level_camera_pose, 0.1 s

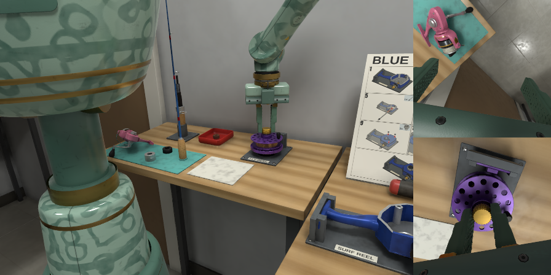R 146 274 795, -1 100 -1, 100 1 -9, 24. L -360 151 911, 0 100 0, -100 0 -1, 110. Base. Camera 355, -2 34 94, 100 7 0
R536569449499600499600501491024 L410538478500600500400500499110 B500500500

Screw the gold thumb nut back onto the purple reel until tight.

R537569449499600500600501490000
